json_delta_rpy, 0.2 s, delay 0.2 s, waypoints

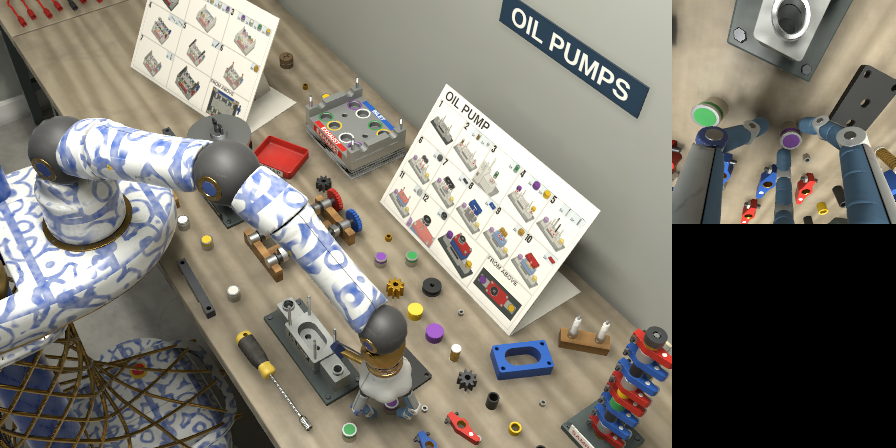R 359 -533 26, 10 0 -100, 99 -8 10, 40, tips 0 -28 147, 24 14 147, -24 13 146. Base. Camera -84 -1035 1236, 37 56 -74, 84 -55 1

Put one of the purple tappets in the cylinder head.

{"arm": {"position": {"x": 0.0, "y": -0.1, "z": 1.1}, "grip": 0.15, "thumb": {"thumb_x": 0.0, "thumb_y": 14.6, "thumb_z": 0.5}, "index": {"index_x": -7.6, "index_y": -3.3, "index_z": 0.1}, "middle": {"middle_x": 7.3, "middle_y": -3.7, "middle_z": 0.2}}, "base": {"forward": -0.1, "left": 0.0, "turn_left": 0.0}}
